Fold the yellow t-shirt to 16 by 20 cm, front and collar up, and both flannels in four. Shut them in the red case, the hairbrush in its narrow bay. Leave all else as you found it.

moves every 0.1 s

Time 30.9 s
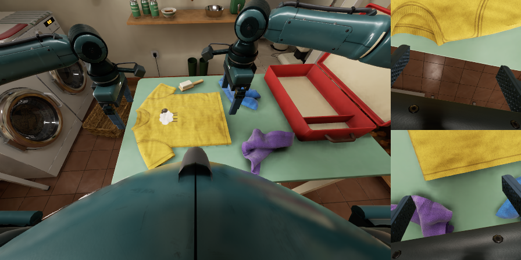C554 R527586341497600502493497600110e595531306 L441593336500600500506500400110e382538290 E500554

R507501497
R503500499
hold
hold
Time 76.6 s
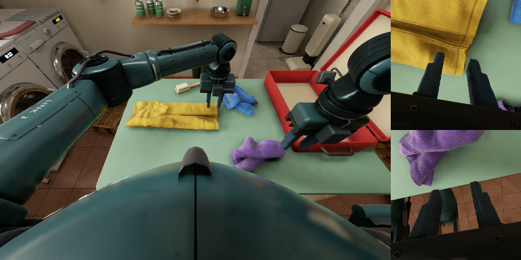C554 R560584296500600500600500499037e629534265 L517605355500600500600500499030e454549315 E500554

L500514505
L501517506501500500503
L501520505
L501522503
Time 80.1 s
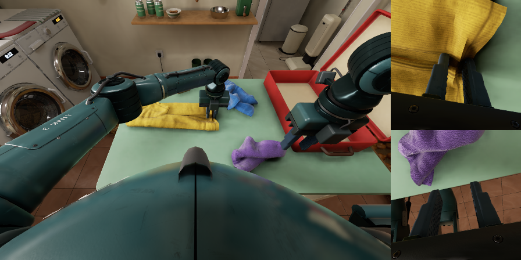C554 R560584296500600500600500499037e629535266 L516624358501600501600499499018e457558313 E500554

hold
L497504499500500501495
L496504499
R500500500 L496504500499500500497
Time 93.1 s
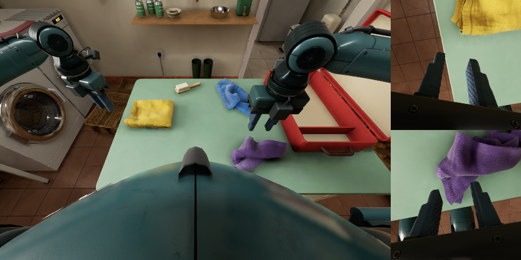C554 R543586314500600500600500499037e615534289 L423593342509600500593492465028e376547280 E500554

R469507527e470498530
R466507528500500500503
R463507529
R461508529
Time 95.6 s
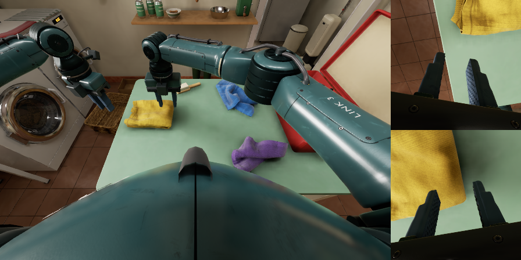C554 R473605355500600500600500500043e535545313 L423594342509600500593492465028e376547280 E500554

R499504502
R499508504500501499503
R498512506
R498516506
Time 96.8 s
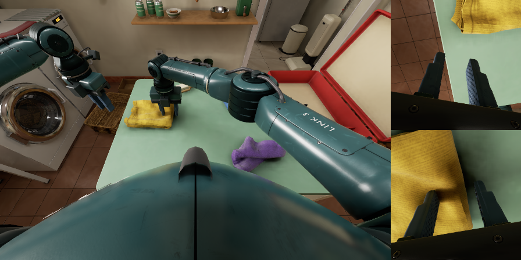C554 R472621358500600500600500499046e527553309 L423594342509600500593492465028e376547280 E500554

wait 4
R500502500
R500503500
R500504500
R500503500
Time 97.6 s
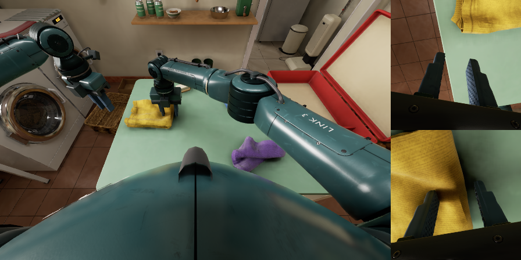C554 R472622358500600500600500499046e527554309 L423594342509600500593492465028e376547280 E500554

R500503500
R500503500
R500503500
hold
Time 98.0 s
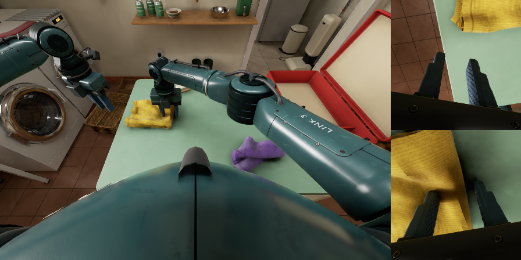C554 R472623358500600500600500499046e527554309 L423594342509600500593492465028e376547280 E500554

R500502500
hold
R500502500
R500503500
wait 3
R501502500
R501502500500500499496
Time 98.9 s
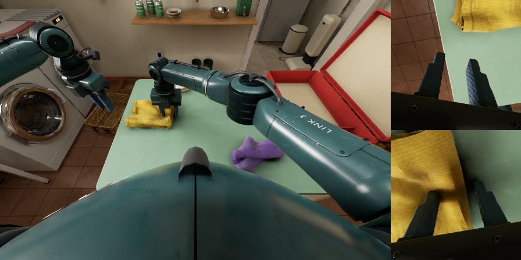C554 R472623358500600500600500499046e527555309 L423594342509600500593492465028e376547280 E500554

R500503500
R499503500500500499493
R499503500
R499503500499500500496
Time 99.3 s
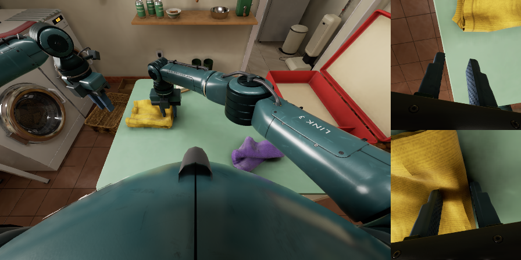C554 R471623358500600500600500499036e525555308 L423594342509600500593492465028e376547280 E500554

hold
R500503500500500499492
R499503500
R499503500500501499496
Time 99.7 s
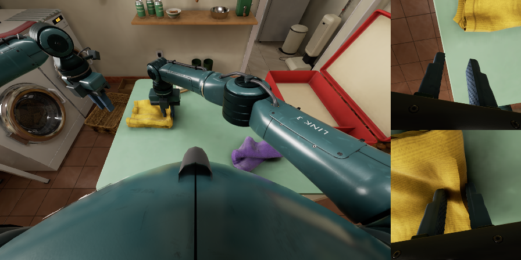C554 R470623358500600500600500500025e524555308 L423594342509600500593492465028e376547280 E500554

hold
R499503499500500499494
R498503499
R498503500500500500495
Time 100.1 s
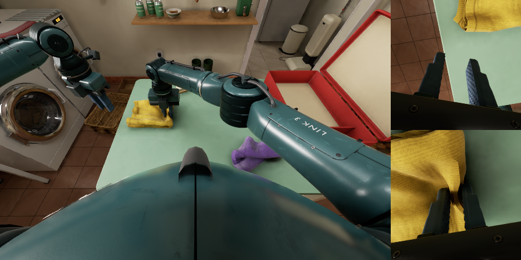C554 R470623358500600500600500499016e522555307 L423594342509600500593492465028e376547280 E500554

hold
R499504500500500500496
R498503499
R498503498500500500497
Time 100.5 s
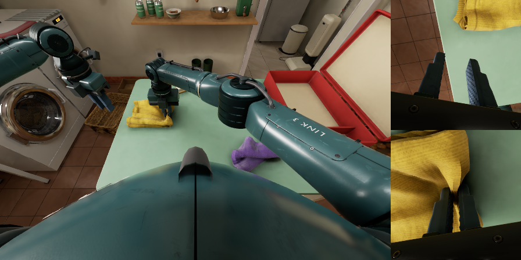C554 R469623358500600500600500499009e522555306 L423594342509600500593492465028e376547280 E500554

hold
R499503499
hold
hold
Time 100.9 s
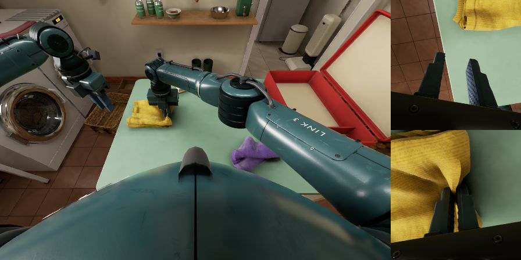C554 R469623358500600501600500499007e522555306 L423594342509600500593492465028e376547280 E500554

R499503499
hold
hold
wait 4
R499498500
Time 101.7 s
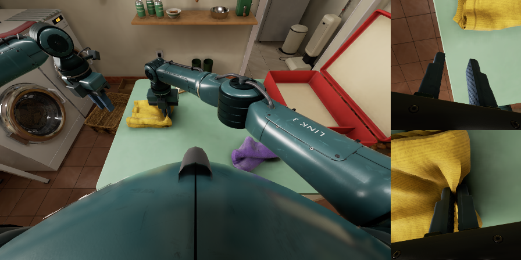C554 R469623358500600501600500499007e521555306 L423594342509600500593492465028e376547280 E500554

R499495499
R499493499499500500500
R501491500
R501488500
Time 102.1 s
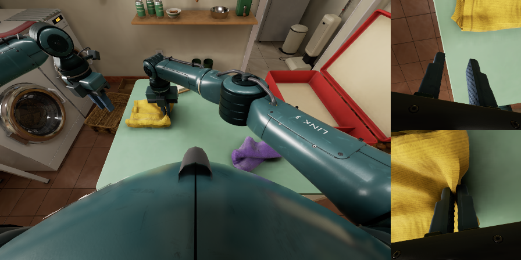C554 R469620358500600500600500499006e522553307 L423594342509600500593492465028e376547280 E500554

R502486499
R501485499
R502484499
R503482499
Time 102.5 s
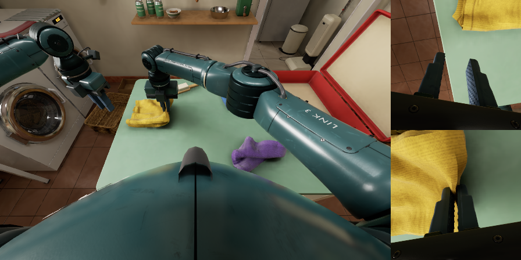C554 R469613357500600500600500499006e526550309 L423594342509600500593492465028e376547280 E500554

R503480499
R504478500
R505477499499500500500
R506476499
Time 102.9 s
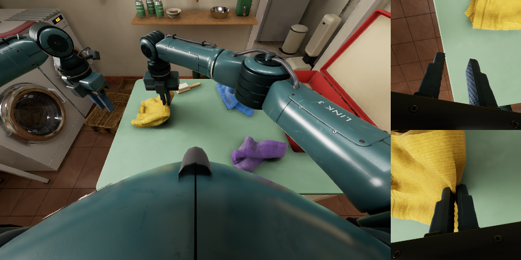C554 R471604357500600499600500499006e530546312 L423594342509600500593492465028e376547280 E500554

R506475499
R507474499
R507474499
R507475499e511484503
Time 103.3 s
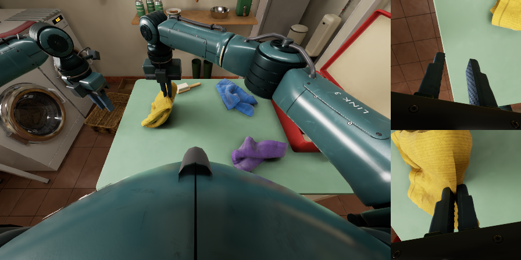C554 R474594357500600499600500499006e535541313 L423594342509600500593492465028e376547280 E500554

R507476499
R508477499
R508477499
R508479499
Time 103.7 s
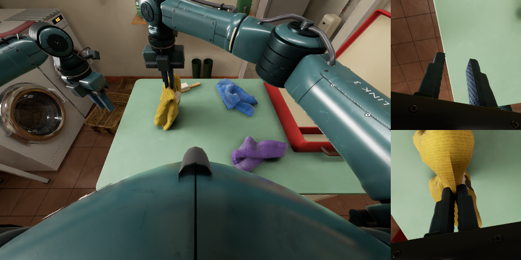C555 R478583356500600499600500499006e539535314 L423594342509600500593492465028e376547280 E500554

R508480499
R508483498
R508484499
R507486499
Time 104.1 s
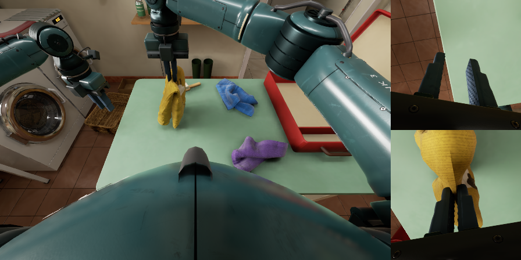C554 R481576356500600499600500499006e543532315 L423594342509600500593492465028e376547280 E500554

R506487499
R505489499
R505490499
R504491500
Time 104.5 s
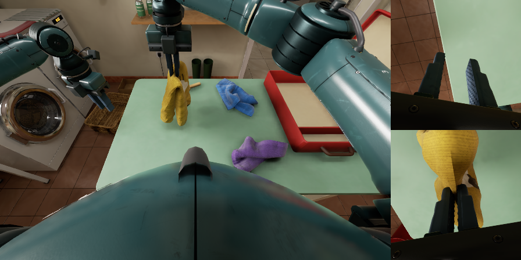C554 R483571355500600499600500499006e545530315 L423594342509600500593492465028e376547280 E500554

R504492500
R503495500
hold
hold
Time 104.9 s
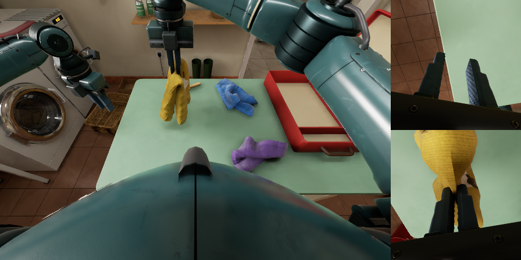C554 R484569355500600499600500499006e546529315 L423594342509600500593492465028e376547280 E500554

hold
hold
hold
hold
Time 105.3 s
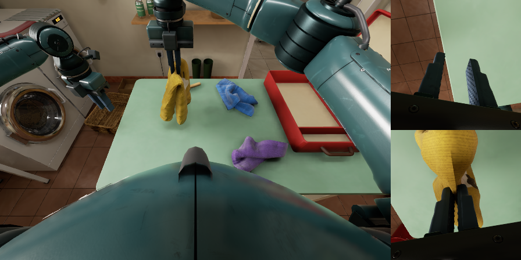C554 R484569355500600499600500499006e546529315 L423594342509600500593492465028e376547280 E500554

hold
hold
hold
hold
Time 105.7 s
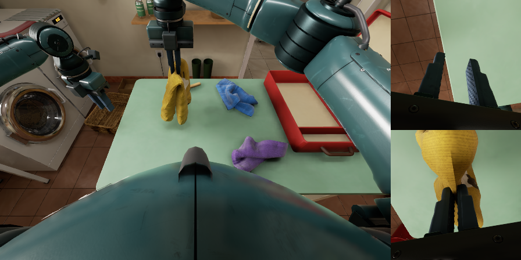C554 R484569355500600499600500499006e546529315 L423594342509600500593492465028e376547280 E500554

hold
hold
hold
hold
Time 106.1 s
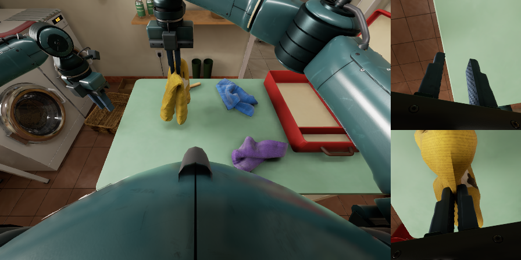C554 R484569355500600499600500499006e546529315 L423594342509600500593492465028e376547280 E500554

hold
hold
hold
hold
hold
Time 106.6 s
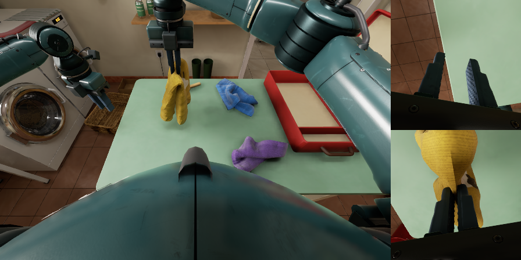C554 R484569355500600499600500499006e546529315 L423594342509600500593492465028e376547280 E500554

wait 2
R505496500
R510492500
R514489500
R515488500e517492499
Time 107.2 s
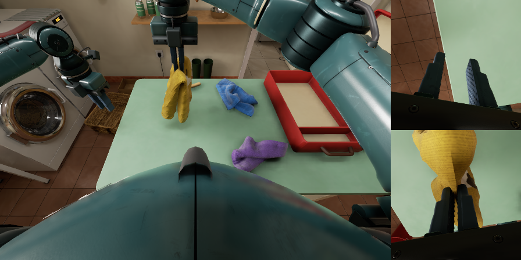C555 R487567355500600499600500499006e549528315 L423594342509600500593492465028e376547280 E500554

R518486500
R522486500501500500500
R526487500
R529489500
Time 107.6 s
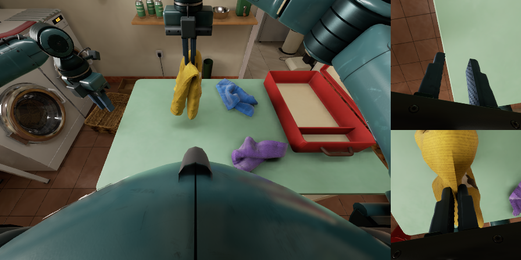C554 R497561355500600500600500499006e558525315 L423594342509600500593492465028e376547280 E500554

R532492500
R536494500e532492495
R539494500e535489492
R540494500e535493491
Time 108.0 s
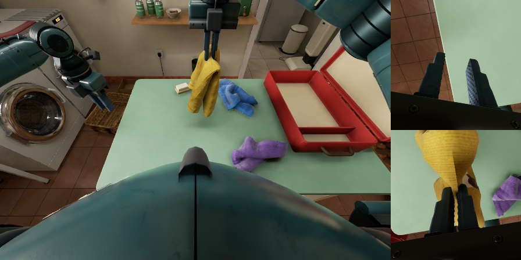C555 R512558355500600500600500499006e571522313 L423594342509600500593492465028e376547280 E500554

R540496500e533500491
R539496500e530502491
R538497500e528501490
R535497500e526495488
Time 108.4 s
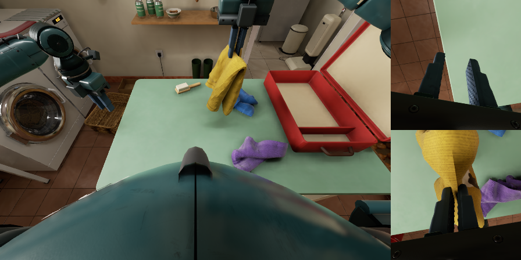C555 R526557355500600500600500499006e584522309 L423594342509600500593492465028e376547280 E500554

R532498500e523492488
R528498500e519493489
R525499500
R522500500
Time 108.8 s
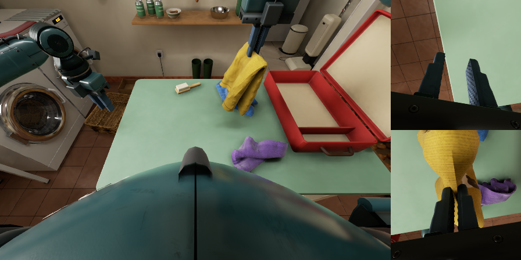C554 R541556355500600500600500499006e593520304 L423594342509600500593492465028e376547280 E500554

R519499500
R516499500
R509500500
hold
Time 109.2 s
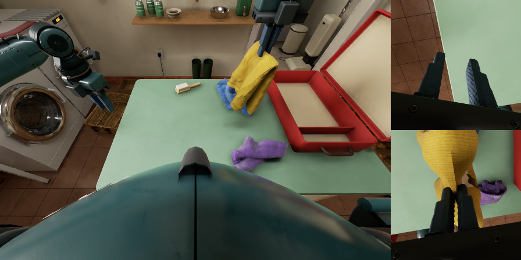C554 R547556355500600500600500499006e597521302 L423594342509600500593492465028e376547280 E500554

hold
hold
hold
B500498500
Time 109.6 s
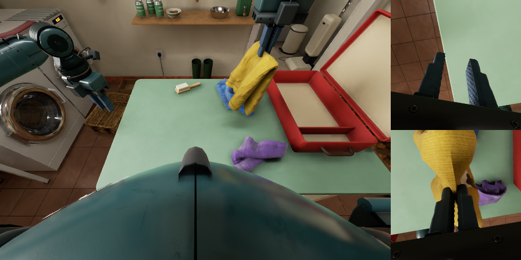C554 R547556355500600500600500499006e597521302 L423594342509600500593492465028e376547280 E500554

B500494500
B500488500
B500482499
B500476499
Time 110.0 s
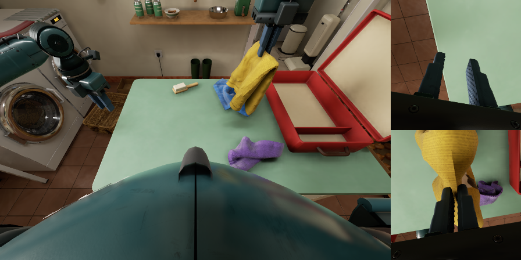C554 R547556355500600500600500499006e597521302 L423594342509600500593491465028e376547280 E500554

B501472499
R501500500 B501468499
B501466499
B500464499
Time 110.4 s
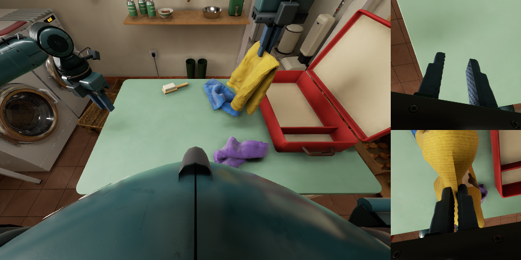C555 R547556355500600500600500499006e597521302 L423594342509600500593492465028e376547280 E500554

B500463499
B500464499
B501466499
B501469499
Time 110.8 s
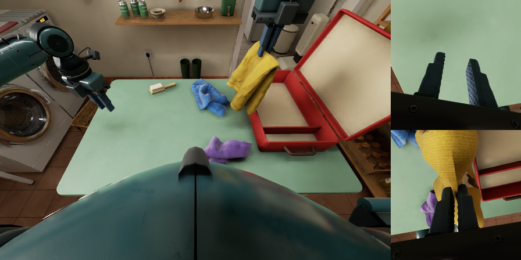C554 R547556355500600500600500499006e597521302 L423594342509600500593492465028e376547280 E500554

B501472499
B500477499
B500482500
B500488500
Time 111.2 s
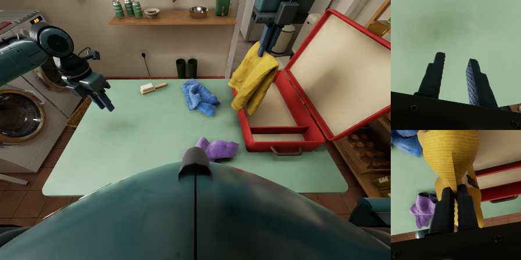C554 R547556355500600500600500499006e597521302 L423594342509600500593492465028e376547280 E500554

hold
hold
hold
hold
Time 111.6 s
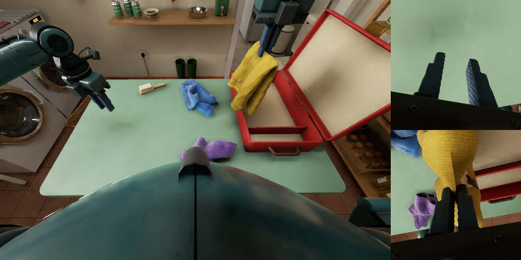C554 R547556355500600500600500499006e597521302 L423594342509600500593492465028e376547280 E500554

hold
hold
hold
hold
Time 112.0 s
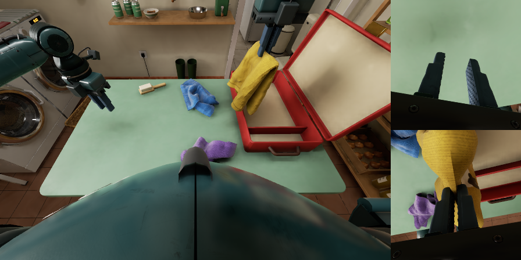C554 R547556355500600500600500499006e597521302 L423594342509600500593492465028e376547280 E500554

hold
hold
hold
hold
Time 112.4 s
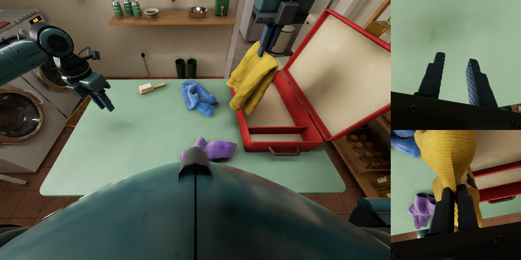C554 R547556355500600500600500499006e597521302 L423594342509600500593492465028e376547280 E500554

hold
hold
hold
hold
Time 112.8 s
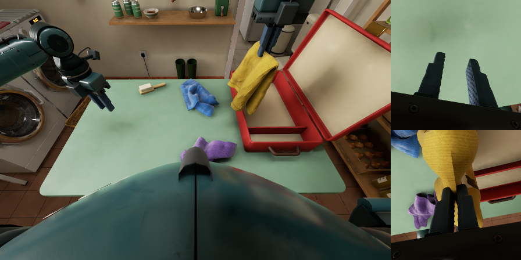C554 R547556355500600500600500499006e597521302 L423594342509600500593492465028e376547280 E500554

hold
hold
hold
hold
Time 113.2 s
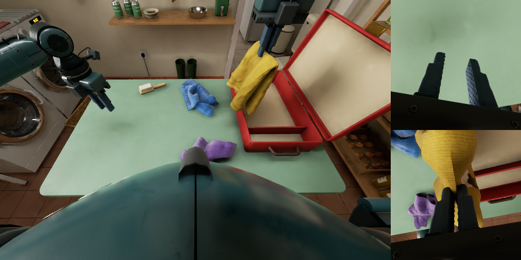C554 R547556355500600500600500499006e597521302 L423594342509600500593492465028e376547280 E500554

hold
hold
hold
hold
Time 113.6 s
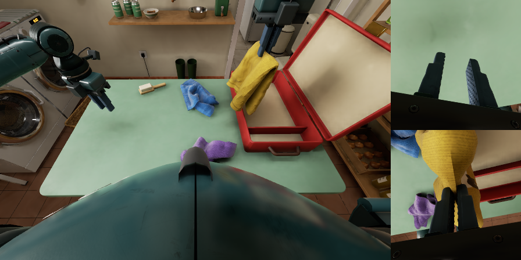C554 R547556355500600500600500499006e597521302 L423594342509600500593492465028e376547280 E500554

hold
hold
hold
hold
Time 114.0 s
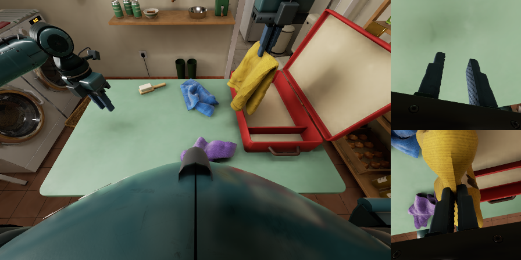C554 R547556355500600500600500499006e597521302 L423594342509600500593492465028e376547280 E500554

hold
R505500500500500499500
R509499501500500498500
R512499501500500497500
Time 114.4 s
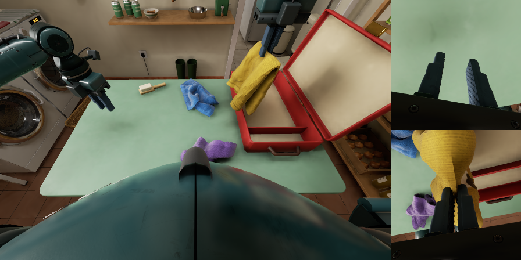C555 R548556355501600500600499499006e598521302 L423594342509600500593492465028e376547280 E500554

R513499501500500497500
R515499501500500496500e504493495
R517498502500500496500e504489494
R519498502500500496500e505492494
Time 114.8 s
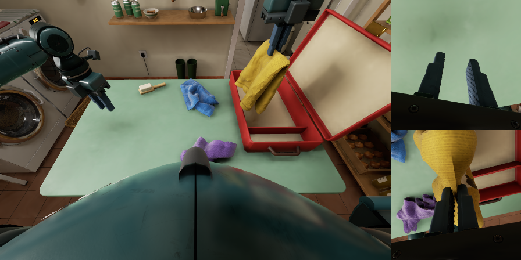C555 R555555355507600500600493499006e599518300 L423594342509600500593492465028e376547280 E500554

R520499502500499495500e505496495
R522500501500499494500e505497495
R524499501500500493500e505494494
R526499501500500493500e506491492
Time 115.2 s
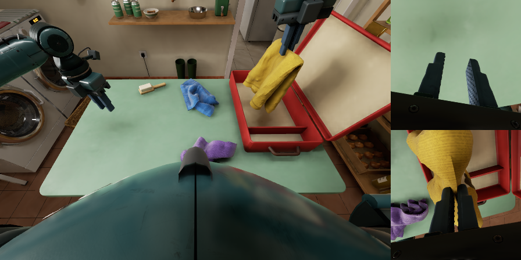C555 R563555356513599500599487500006e601516298 L423594342509600500593492465028e376547280 E500554

R527499501500500493500e506493492
R528502501500500492500e507498493
R529505500500500491500e507500494
R529509500500500490500
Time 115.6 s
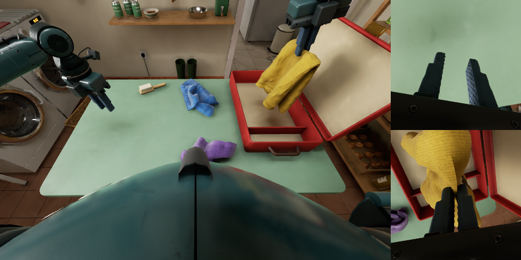C555 R576556356526597500597474500006e604515295 L423594342509600500593492465028e376547280 E500554

R528512500501500490500
R526515500500500490500
R525516500500500491500
R522516500500499492500
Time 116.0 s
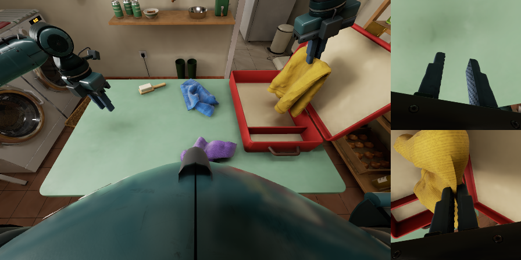C555 R588562356539592500592461500006e607517293 L423594342509600500593492465028e376547280 E500554

R520515500500500492500
R517514500500500493500
R514514500500500495500
R512513500500500496500
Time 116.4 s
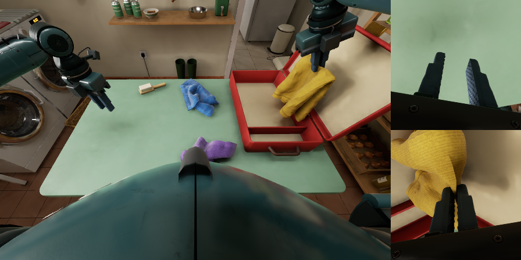C555 R595568356547588500588453501006e609520293 L423594342509600500593492465028e376547280 E500554

R510512500500500496500
R509511500500500497500
R507510500500500497500
R506509500
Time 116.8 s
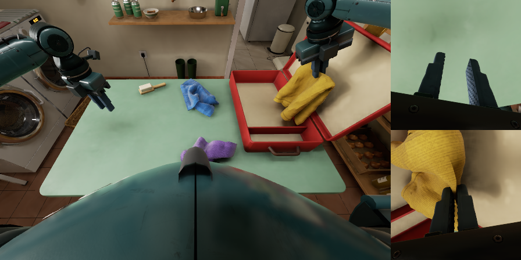C554 R599573356551586500586449500006e610522292 L423594342509600500593492465028e376547280 E500554

R505509500501500498500
hold
R501501500500500499500
hold
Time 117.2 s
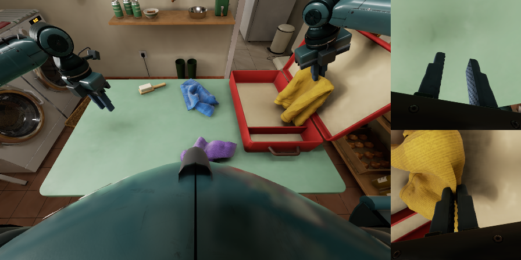C554 R600575356553585500585447500006e610523292 L423594342509600500593492465028e376547280 E500554

R500500500
hold
E495499
E476495
E445489
